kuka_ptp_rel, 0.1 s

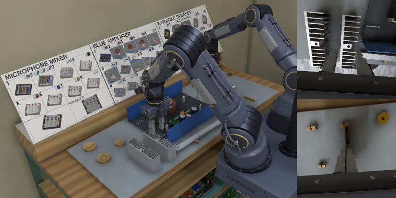R joints 6 53 -12 65 -12 59 -6, 596 -327 912, 0 0 -100, -1 -100 0, 0. L joints 20 20 17 116 -35 50 19, 392 266 975, -1 0 -100, -1 -100 0, 36. Torso joints 563. Base. Camera -377 949 1730, 65 -55 -51, -67 -74 -6

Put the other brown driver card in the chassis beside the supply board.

R: PTP_REL {A1 -0.33, A2 -0.54, A3 -0.02, A4 -0.03, A5 -0.01, A6 0.65, A7 0.11}
